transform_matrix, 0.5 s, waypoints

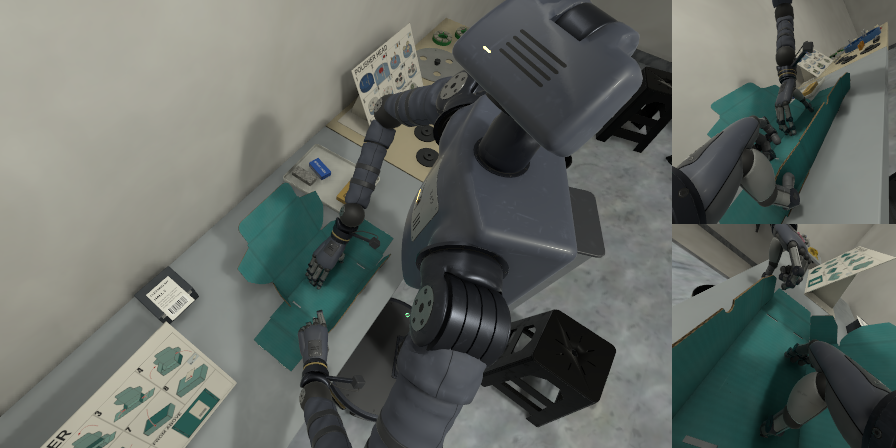R 283 -61 15, -1 5 -100, 45 89 4, 96, tips 15 -12 123, 21 105 124, 4 106 126, -13 107 122, -28 104 102. L 262 131 54, 8 -49 -87, -31 82 -49, 29, tips 16 -16 107, 16 -77 108, 6 -43 75, -10 -40 66, -21 -39 60. Base. Camera 219 408 1077, 7 -52 -85, -97 -23 6
right matrix: -0.894 0.447 -0.015 0.283 0.446 0.893 0.053 -0.061 0.037 0.041 -0.998 0.015; gripper: 0.096; thumb: 0.015 -0.012 0.123; index: 0.021 0.105 0.124; middle: 0.004 0.106 0.126; ring: -0.013 0.107 0.122; little: -0.028 0.104 0.102
left matrix: -0.949 -0.307 0.077 0.262 -0.303 0.816 -0.492 0.131 0.088 -0.490 -0.867 0.054; gripper: 0.029; thumb: 0.016 -0.016 0.107; index: 0.016 -0.077 0.108; middle: 0.006 -0.043 0.075; ring: -0.010 -0.040 0.066; little: -0.021 -0.039 0.060
base: 0.000 0.000 0.000

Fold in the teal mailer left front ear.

right matrix: -0.894 0.446 -0.042 0.280 0.445 0.895 0.030 -0.064 0.051 0.009 -0.999 -0.003; thumb: 0.019 -0.009 0.123; middle: 0.006 0.111 0.126
left matrix: -0.988 -0.155 -0.023 0.280 -0.127 0.878 -0.462 0.057 0.092 -0.454 -0.887 0.066; thumb: 0.016 -0.016 0.106; middle: 0.006 -0.044 0.074
